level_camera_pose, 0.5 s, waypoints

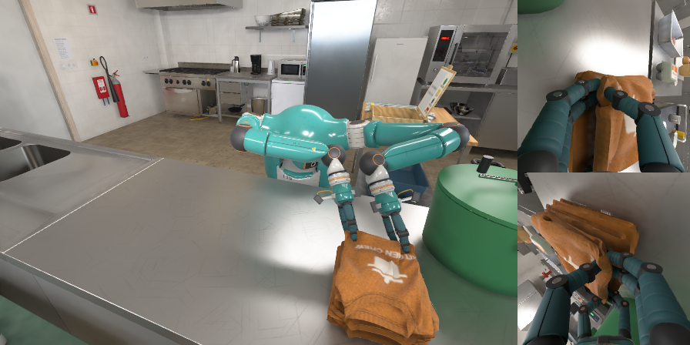R 258 485 519, 16 73 -67, 26 62 74, 2, tips 0 -8 143, 12 11 145, -12 11 146. L 375 482 474, 23 70 -68, -27 -62 -73, 2, tips 0 8 143, 12 -11 146, -12 -11 146. Base. Camera 576, 0 48 88, 100 1 0
R565621380516573433526562574002t500500500i500500500m500500500 L594621368523570432473438427002t500500500i500500500m500500500 B500500500

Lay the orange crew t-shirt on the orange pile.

R564621380516573434526562574000t500506497i500495498m500494497 L594621369523571433473438426000t500493497i500507497m500507497
